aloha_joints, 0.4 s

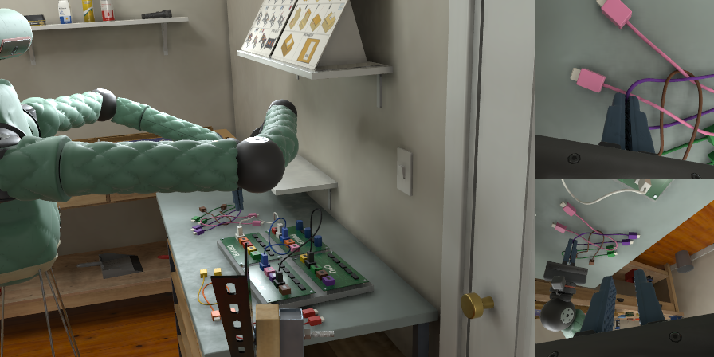R joints 87 19 -87 88 -61 70 111, 749 188 270, -34 52 -78, -75 -65 -11, 22. L joints 88 64 -108 95 -79 62 -62, 770 458 42, 1 -26 -97, -100 -5 0, 3. Torso joints 778. Base. Camera 263 -1561 745, 28 92 -28, 95 -31 -5
[1.531, 1.124, -1.887, 1.650, -1.381, 1.077, -1.084, 0.03, 1.520, 0.325, -1.512, 1.533, -1.068, 1.223, 1.931, 0.20, 0.778, 0.000, 0.000, 0.000]

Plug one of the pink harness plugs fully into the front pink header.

[1.532, 1.124, -1.887, 1.651, -1.380, 1.079, -1.083, 0.00, 1.389, 0.306, -1.328, 1.532, -1.215, 1.347, 1.991, 0.20, 0.776, 0.000, 0.000, 0.000]
